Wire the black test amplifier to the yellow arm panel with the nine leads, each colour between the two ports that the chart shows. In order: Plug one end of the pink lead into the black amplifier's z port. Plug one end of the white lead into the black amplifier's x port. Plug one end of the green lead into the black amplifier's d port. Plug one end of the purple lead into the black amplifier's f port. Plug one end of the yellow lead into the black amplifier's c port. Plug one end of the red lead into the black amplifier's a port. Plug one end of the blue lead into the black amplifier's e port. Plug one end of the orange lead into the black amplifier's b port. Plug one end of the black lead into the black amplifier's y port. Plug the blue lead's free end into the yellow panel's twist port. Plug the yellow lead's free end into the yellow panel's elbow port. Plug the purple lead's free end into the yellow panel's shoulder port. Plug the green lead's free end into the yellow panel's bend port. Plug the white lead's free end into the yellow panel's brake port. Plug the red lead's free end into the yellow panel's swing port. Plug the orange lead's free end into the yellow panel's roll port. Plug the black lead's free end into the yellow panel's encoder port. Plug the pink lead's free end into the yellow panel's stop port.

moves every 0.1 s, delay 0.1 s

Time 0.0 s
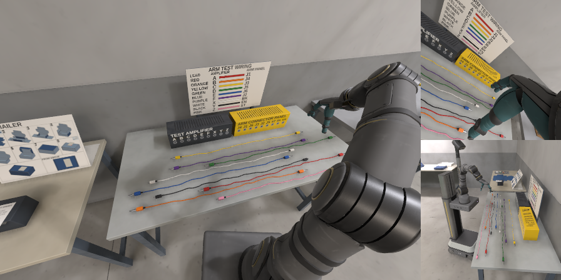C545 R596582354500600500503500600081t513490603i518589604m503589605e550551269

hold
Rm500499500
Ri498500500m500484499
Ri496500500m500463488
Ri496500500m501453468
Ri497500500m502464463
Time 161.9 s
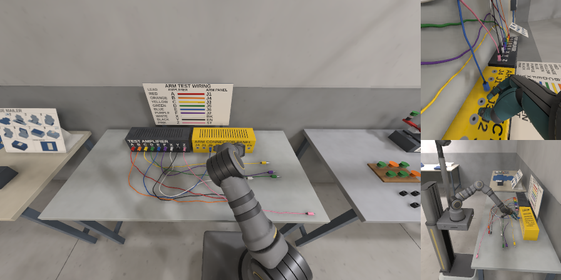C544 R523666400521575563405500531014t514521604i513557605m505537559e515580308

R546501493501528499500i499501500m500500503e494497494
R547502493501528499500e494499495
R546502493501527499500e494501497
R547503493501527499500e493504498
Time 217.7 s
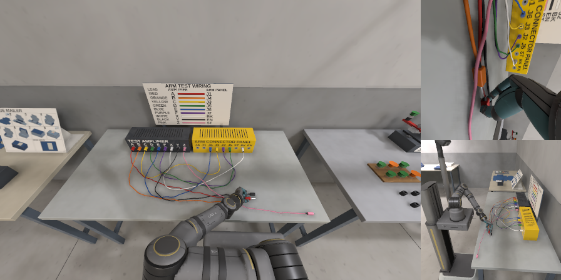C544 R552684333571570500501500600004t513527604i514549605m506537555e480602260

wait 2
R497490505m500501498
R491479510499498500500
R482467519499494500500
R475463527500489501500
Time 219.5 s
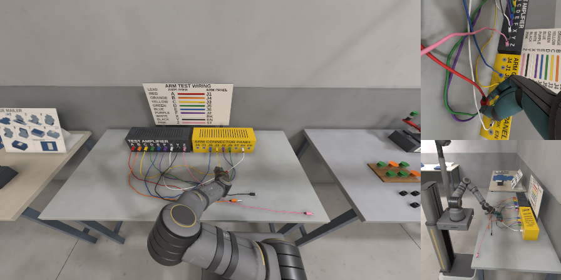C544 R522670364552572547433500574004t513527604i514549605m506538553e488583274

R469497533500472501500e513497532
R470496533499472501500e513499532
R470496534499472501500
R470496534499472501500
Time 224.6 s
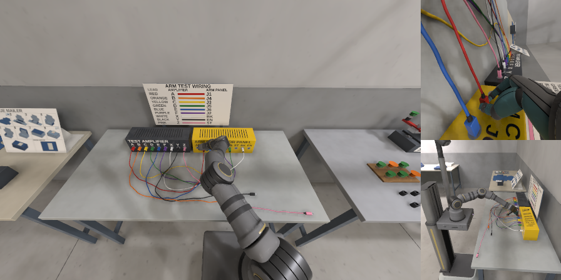C544 R494673409499580560400499500002t517529604i513549605m506538553e510603313

Re498507500
Re494512497
Rt496524489i505475488e491519496
Re490521494
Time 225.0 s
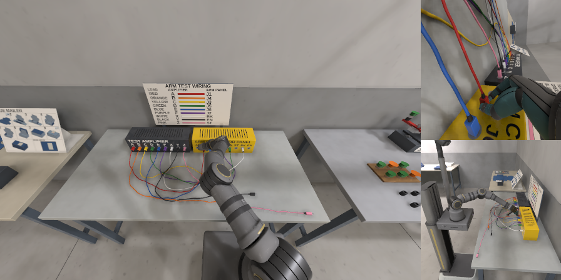C544 R494673409499580560400499500002t517529604i513549605m506538553e508605313

R501499503t497513496i502487495e490521494
R501498499t501500500i500500499e491512495
R501493493t501499500i500501500
R501483484t500499500i500501500
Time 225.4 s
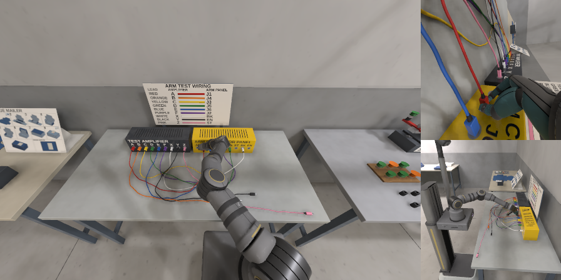C544 R494673409500580560400499500004t517527604i513550605m506538553e506609311

R503478473501504500500t500498500i500501500
R508478463501511500500t500498500i500502500
R513484457501517499500t498495500i499506500m500499503e463473455
R517492454502523499500t497495500i500506500m500498504e464477451
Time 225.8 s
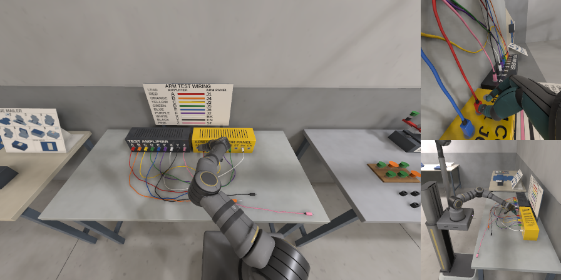C544 R495667400504579561400499507009t517525604i513553605m506537553e497602302

R519497453502525499500t497496500m500499506e468481450
R520500454502527499500t497498500i500502500e472483449
R521501454502527499500m500501505e476486449
R521502455501527499500e480487450
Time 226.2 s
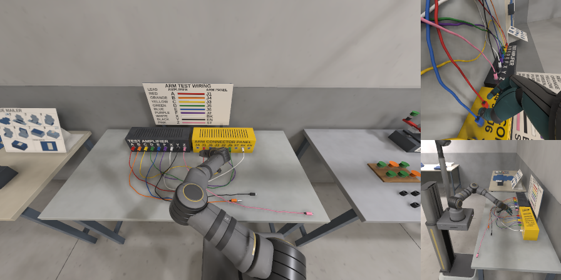C544 R501666387520578560405499532014t513521604i513558605m506536560e488596287

R521502455501527499500e483491450
R521502456501527499500e486491450
R521503456502528498500
R521503457502528498500
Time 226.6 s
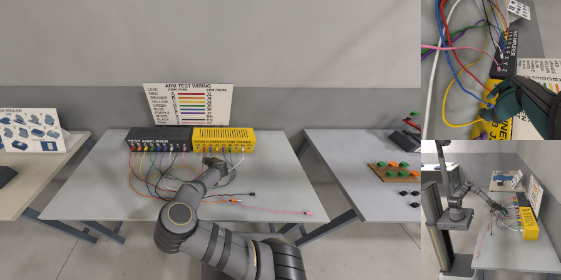C544 R507666374536577553418499557014t513521604i513558605m506537562e483593273

R521504457502528498500
R521505457501527498500
R521506457501527498500
R521507457501527497500
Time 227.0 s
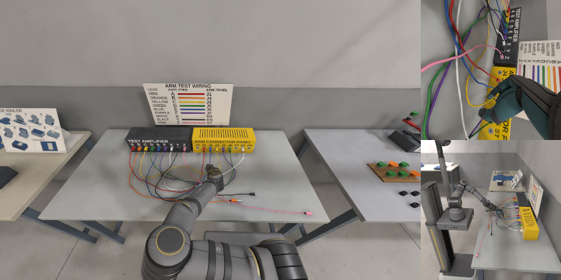C544 R514668360551575542436499577014t513521604i513558605m506537562e482591260

R521508458501527497500
R521509458501527497500
R521510458501527497500
R521511458500527498500
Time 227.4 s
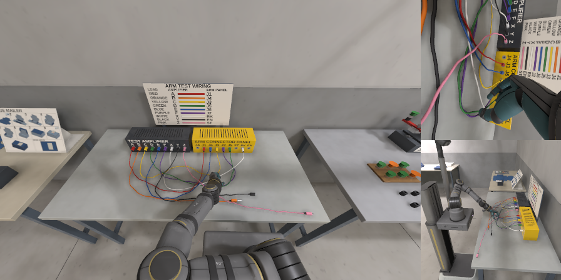C544 R519670349561573530457499590014t513521604i513558605m506537562e483591252

R521512459500527498500
R520512461500526498500
R518511466500523498500
R514509472500518498500
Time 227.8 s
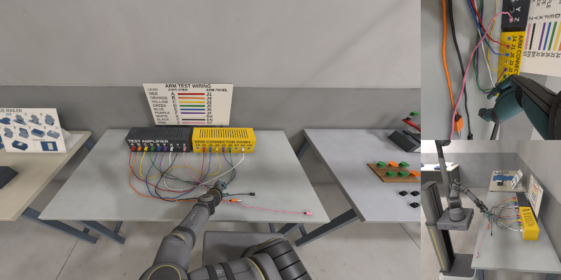C544 R526674335569572511485499599014t513521604i513558605m506537562e484590245

R511507481500513498500
R506504489
hold
hold
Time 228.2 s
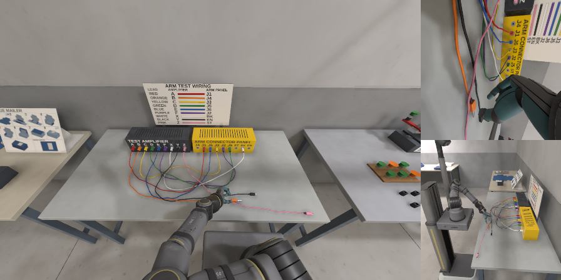C544 R529675330571571503496499600014t513521604i513558605m506537562e485590244

hold
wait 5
R502500502
hold
hold
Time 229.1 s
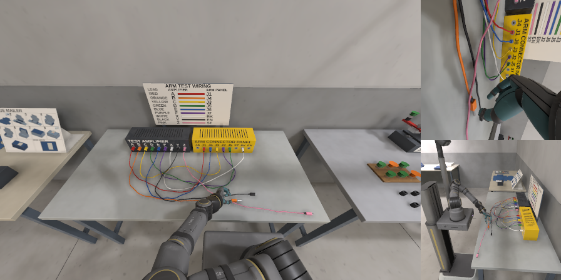C544 R529676330571571503496499600014t513521604i513558605m506537562e484590244

hold
hold
R511504503
R521508505499501501500
R532513507
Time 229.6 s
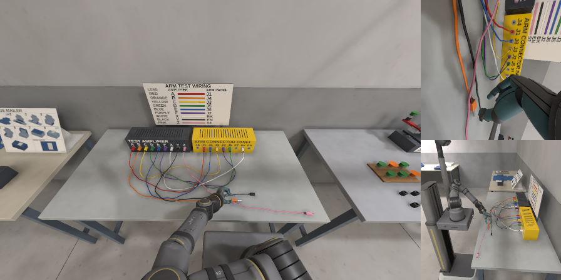C544 R531676331571571503497499600014t513521604i513558605m506537562e484591245

R536515508
R533518507
R525518506
R514516503
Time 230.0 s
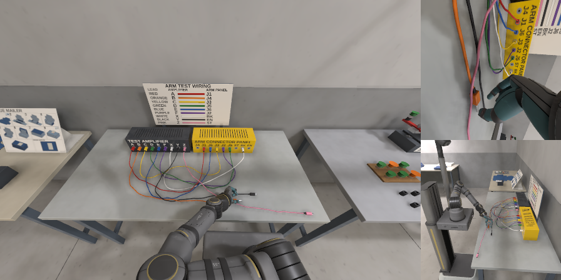C544 R540681333570571502497500600014t513521604i513558605m506537562e481597252

R504513500
R497508498
R493504497
R490501497
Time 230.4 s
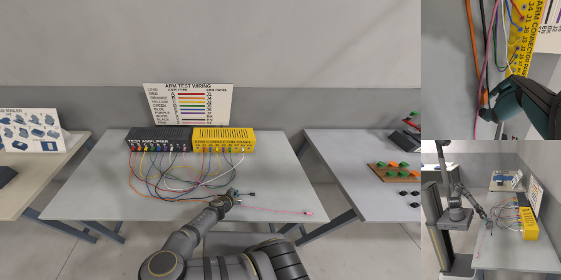C544 R540684332570571502497500600014t513521604i513558605m506537562e481600252

R489500498
R489500499
R489500499
R489500499
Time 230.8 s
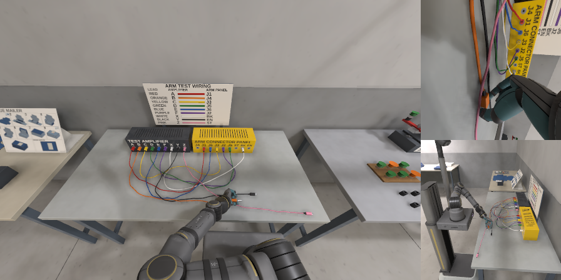C544 R537685332570571502497500600014t513521604i513558605m506537562e481599250

R489500499
hold
hold
hold
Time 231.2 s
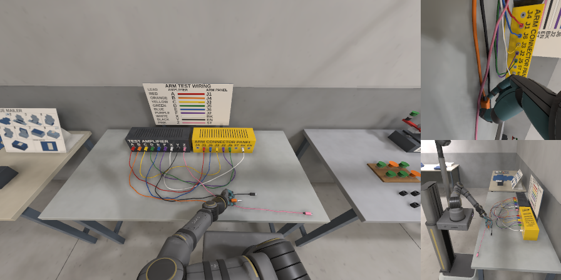C544 R534685331570571502497500600014t513521604i513558605m506537562e481598249

hold
Rt500502500i500498500
Rt500505500i500496500
Ri500496500
Rt500504500i500495500
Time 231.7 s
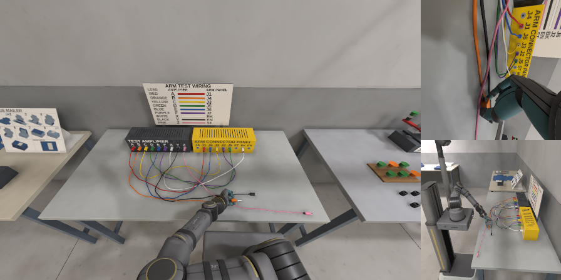C544 R534685331570571502497500600010t513523604i513555605m506537562e481598249

Rt500504500i500495500
Ri500495500
Rt500504500i501495500
Rt500502499i500497499
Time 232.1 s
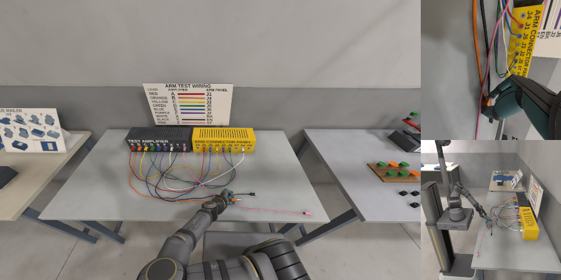C544 R534685331570571502497500600005t513527605i513551606m506537562e481598249

Rt500506498i501493497m500500499
Rt501509497i502490496m500500497
hold
Rt501510497m500500497
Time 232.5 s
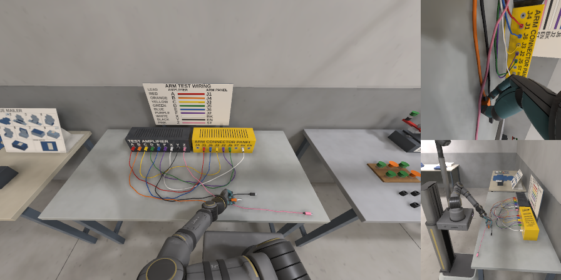C544 R534685331570571502497500600004t513527604i514549605m506537560e481598249

Rm500500497
hold
hold
Rm500500498
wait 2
R497489505m500500498
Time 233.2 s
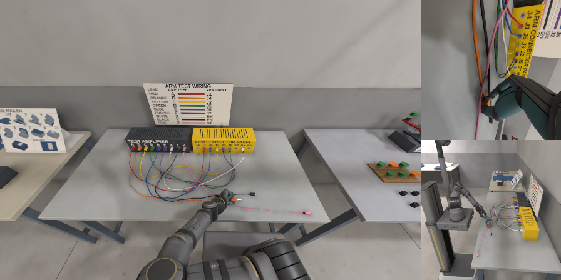C544 R534685331570571502497500600003t513527604i514549605m506537555e481598249

R492479511500499500500
R485467520500495500500
R478463528500490500500
R474468533500484500500
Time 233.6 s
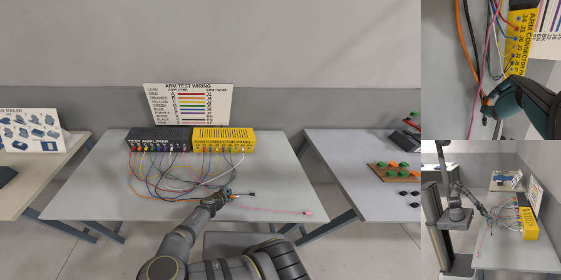C544 R531679334570571503495500600004t513527604i514549605m506537554e482595250

R472477535500479500500
R472487535500475500500
R472493535500473501500
R473495534500472501500
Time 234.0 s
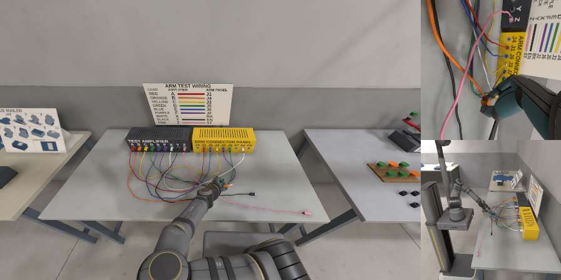C544 R521672346567571520471501596003t513527604i514549605m506537554e483590251

R473496534500472501500
R473496534500472501500e495515512
R473497534500473501500
R473497534500473501500
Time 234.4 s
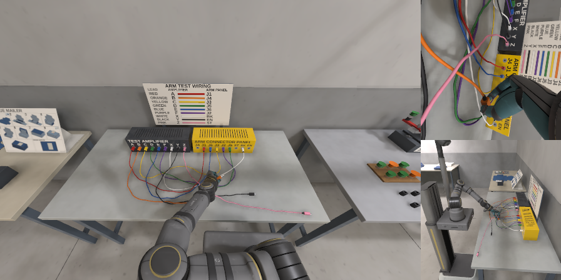C544 R513670357559572538446500584003t513527604i514549605m506537554e482594255

R474497534500473501500
R474497534500472501500
R474496535500472501500
R474497535499472500500
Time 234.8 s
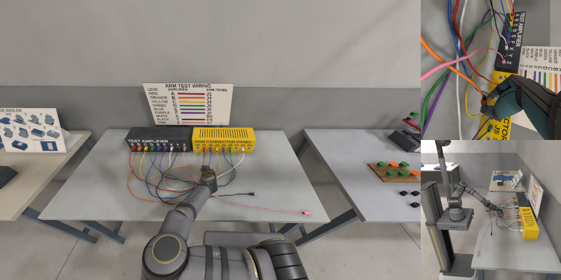C544 R505670366548572550427500569003t513527604i514549605m506537554e481597260

R474496535499473500500
R475496535500473500500t503510497i501492497m500501499e505513539
R475496535500473501500e507512540
R475497535500472501500e509514541
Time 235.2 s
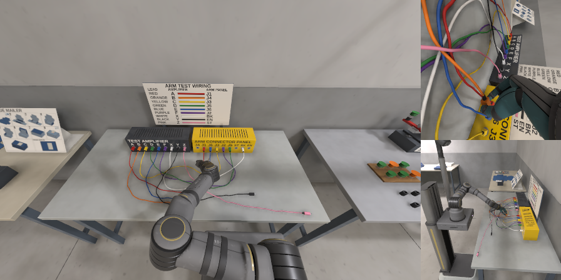C544 R496669378530572562410501543004t514528604i514550605m506538553e482600273

R474497536499472501500e513512545
R475498536499473501500e516513546
R477500535499474501500t500509497
R482508533500480501500
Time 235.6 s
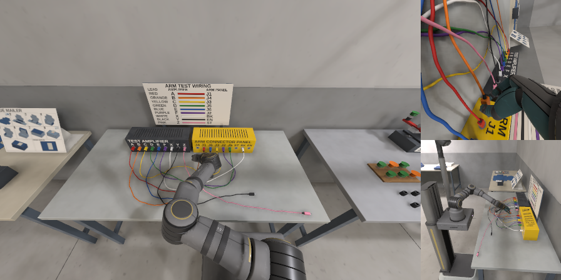C544 R487668389512573567401501516004t514528604i514550605m506538553e486604286

R488516530500485501500
R494518527
R498515523
R500508516
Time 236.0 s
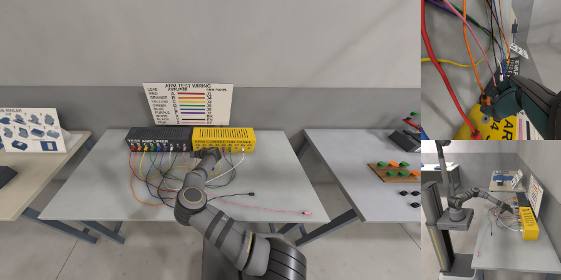C544 R484673397503573568400500504004t514528604i514550605m506538553e491609296

hold
hold
hold
R501499501
hold
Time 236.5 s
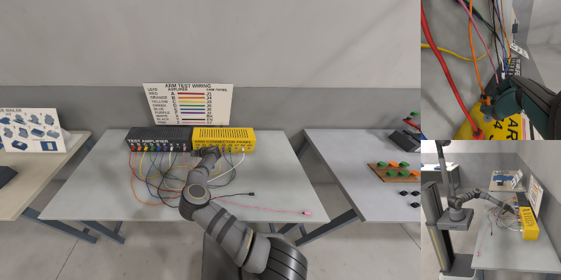C544 R484674400502573568400500503004t514528604i514550605m506538553e493610298

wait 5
R501499499
hold
hold
hold
hold
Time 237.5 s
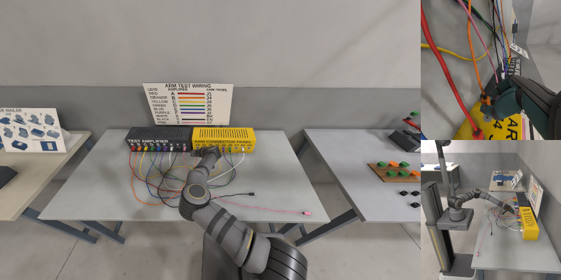C544 R484673399502573568400500503004t514528604i514550605m506538553e493610297

R500499501498499500500
R500499502496498500500
R500499503494497500500
R501498503493496500500
R502498504494497500500t499509497i501491497
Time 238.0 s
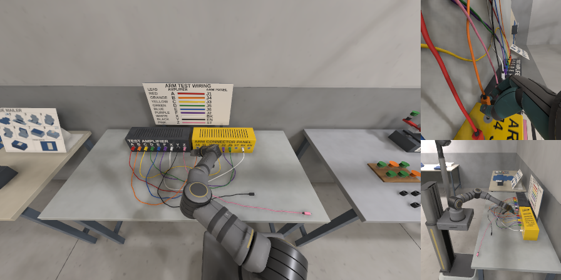C544 R483673400501576565400500501004t514528604i514550605m506538553e494610300

R502498505495498500500
R502499507
R501499508
R501500507
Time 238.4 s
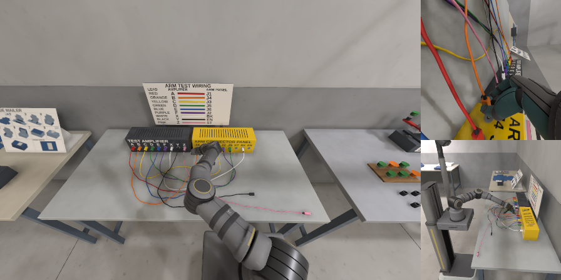C544 R483673401500579561400500499004t513528604i513550605m506538553e497610302

hold
hold
hold
R501499500
hold
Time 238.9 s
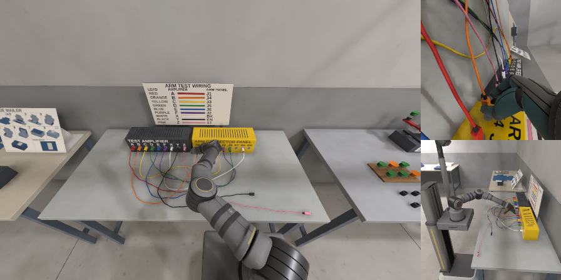C544 R483673403500579561400500499004t513528604i513550605m506538553e497610303

R501499501t501511496i502488496
R501499504t502519493i504481492m500499501
R501499509t503524490i505476489
R501500512501500500500i505476488
R501500513t502524489m500500499
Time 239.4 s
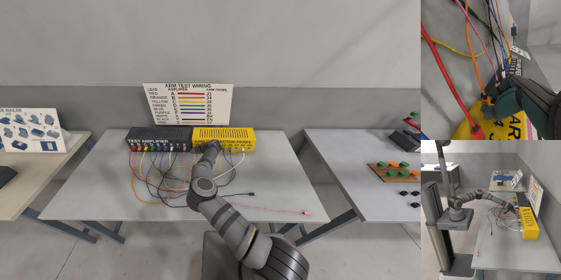C544 R483673403500579561400500499002t513529604i513549605m506537553e498610304

R501500514
R502500514
R501499515
R501499516
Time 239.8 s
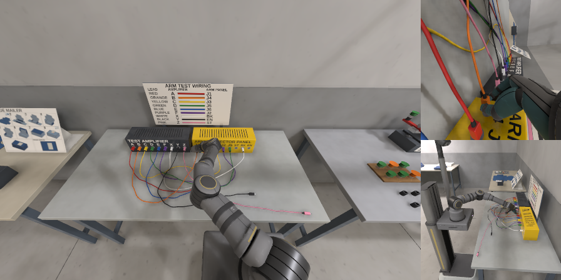C544 R483673407500579562400500499002t515529604i513549605m506537553e501611307

hold
hold
hold
hold
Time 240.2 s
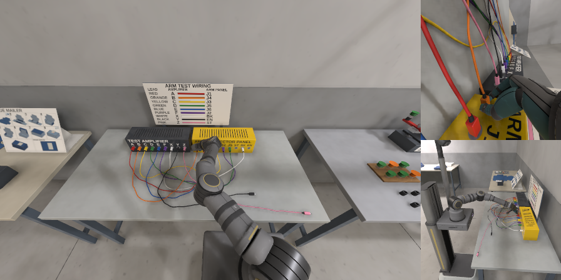C544 R483673410500579562400500499002t516529604i513549605m506537553e503612309

hold
R502499501t499513496i502488496
R502496496t499500500i500499500e493498494
R502488488t500499500i500501500e485491487
R504479479500502500500t500498500i500501500e478484479
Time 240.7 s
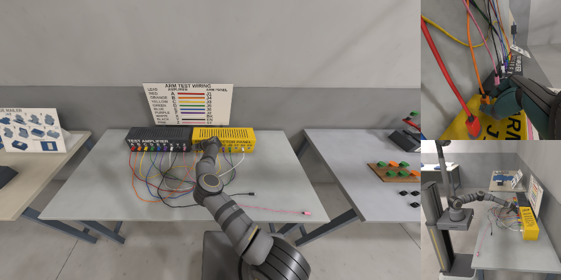C544 R483673409500579562400500499004t516527604i513550605m506537553e503612309

R512476469501508501500i500501499e469478467
R523480462501515500500t500500499i500499499
R532488459501521500500t499495500i500505500m500499504
R538495459501525500500t498495501i499506501m500499503
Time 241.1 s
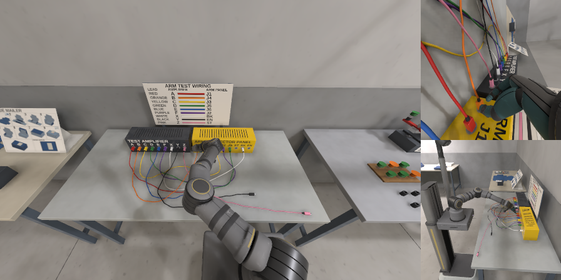C544 R488666399506578563400500510006t516526604i513552605m506537553e493605297

R541499459501527499500m499499506e475486456
R543501460502528499500t498498500m499500505e478488456
R543501461502528499500i500501500m500500502e481493458
R543501461502528499500m500500502
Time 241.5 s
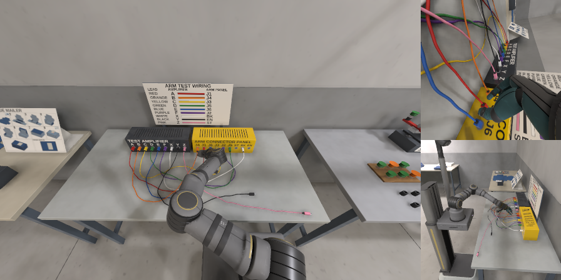C544 R500666388523576560407499536013t513522604i513557605m505536559e486601285

R543501462501528499500m500500502
R543501462501528498500m500501503
R543502462501528498500m500500502
R543503462501528498500m500500502e493496467
